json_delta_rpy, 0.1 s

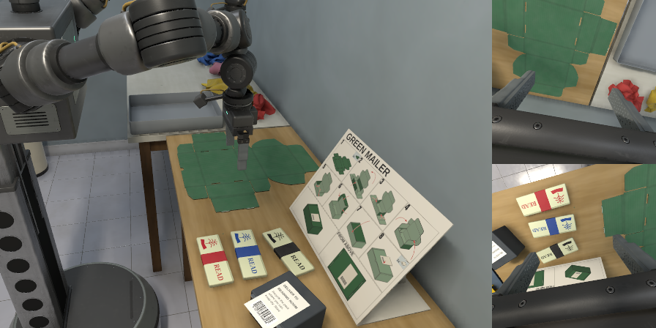R 507 -303 1065, 0 0 -100, 0 100 0, 110. L 611 164 1175, 0 0 -100, 0 100 0, 110. Base. Camera 297 -1086 1529, 25 82 -52, 96 -26 5

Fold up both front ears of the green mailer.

{"right": {"position": {"x": -0.5, "y": 2.2, "z": -2.2}, "rotation": {"roll": -0.6, "pitch": -0.4, "yaw": 3.5}, "grip": 0.91}, "left": {"position": {"x": -2.8, "y": 1.4, "z": -5.2}, "rotation": {"roll": 0.3, "pitch": -1.0, "yaw": -3.5}, "grip": 0.91}}
